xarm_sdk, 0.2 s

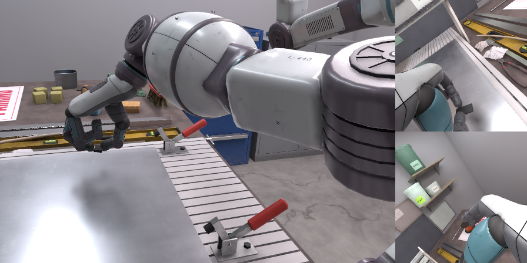R 443 -506 572, 85 34 -39, 38 -93 1, 119, tips 21 -14 152, 30 130 154, 6 130 155. L 771 -286 46, 0 -1 -100, -100 3 0, 3, tips 24 -40 133, 27 -72 135, 9 -55 78. Camera 785 375 354, -31 -88 -37, -95 31 5
right.set_servo_cartesian([442.9, -505.9, 571.9, 177.9, -66.8, 24.0])
right.set_gripper_position(850)
right.move_thumb(21.3, -13.5, 151.9)
right.move_index(30.0, 129.6, 153.6)
right.move_middle(5.7, 130.2, 154.5)
left.set_servo_cartesian([771.0, -286.3, 45.6, 179.8, -0.4, -91.7])
left.set_gripper_position(23)
left.move_thumb(23.7, -40.1, 132.9)
left.move_index(26.9, -72.0, 135.0)
left.move_middle(8.7, -55.4, 78.4)

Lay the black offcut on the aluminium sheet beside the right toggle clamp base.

right.set_servo_cartesian([442.9, -506.0, 572.0, 178.0, -66.8, 24.0])
left.set_servo_cartesian([758.2, -300.0, 50.3, 179.8, -0.4, -104.3])
left.set_gripper_position(0)
left.move_thumb(24.3, -45.5, 130.8)
left.move_index(27.4, -66.7, 132.5)
left.move_middle(8.7, -55.5, 78.3)
